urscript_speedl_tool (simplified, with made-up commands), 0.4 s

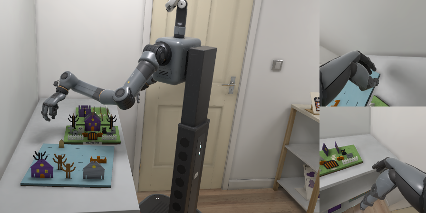R -139 687 2140, -19 85 -50, -86 10 50, 96, tips 17 -13 122, 29 106 123, 6 107 125, -18 107 121. L -516 630 1560, -2 100 -4, 50 5 87, 21, tips 17 -28 123, 25 -66 124, 6 -66 124, -13 -40 66. Base. Camera 764, 3 32 95, 100 -9 0

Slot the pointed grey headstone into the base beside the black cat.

right: speedl(in_tool([0.000, 0.000, 0.000, 0.00, 0.00, 0.00]), a=5)
right: rq_move(0)
right: set_thumb([0.000, 0.000, 0.000])
right: set_index([0.000, 0.000, 0.000])
right: set_middle([0.000, 0.000, 0.000])
right: set_ring([0.000, 0.000, 0.000])
left: speedl(in_tool([-0.137, -0.054, 0.013, -0.02, -0.03, -0.70]), a=5)
left: rq_move(198)
left: set_thumb([0.000, 0.000, 0.000])
left: set_index([0.000, 0.000, 0.000])
left: set_middle([0.000, 0.000, 0.000])
left: set_ring([0.000, 0.000, 0.000])
set_base([0.000, 0.000, 0.000])
